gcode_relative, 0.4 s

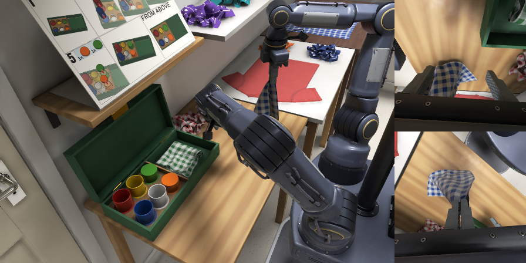R 349 -150 267, 0 0 -100, -65 76 0, 2. L 437 17 135, -4 -47 -88, 100 -8 0, 91. Base. Camera 93 744 802, 42 -65 -64, -87 -49 -8

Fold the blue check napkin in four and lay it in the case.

T1 G91 G1 X-19.1 Y10.7 Z2.1 A-1.0 B-5.8 C7.4 S3.9
T2 G91 G1 X-9.5 Y4.2 Z1.5
